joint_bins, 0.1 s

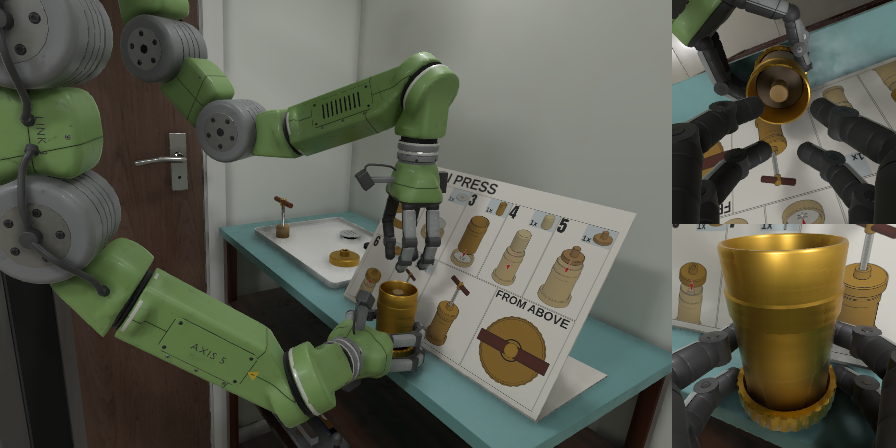R joints 3 -10 -3 70 -90 58 130, 463 -35 30, 70 69 -18, 71 -71 0, 52, tips 18 -32 146, 18 35 146, -18 42 146, -18 -39 146. L joints -30 10 26 77 121 146 62, 476 -29 155, 1 0 -100, -1 100 0, 31, tips 19 25 147, 18 -22 147, -18 -17 147, -18 19 147. Torso joints 841. Base. Camera 219 -666 411, 21 93 -29, 98 -20 5

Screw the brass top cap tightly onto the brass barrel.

128 130 123 131 128 128 129 75 128 128 128 128 128 128 128 128 128 128 128 128 135 107 157 121 123 134 118 126 128 132 128 128 124 128 128 124 128 128 133 128 128 128 128 128
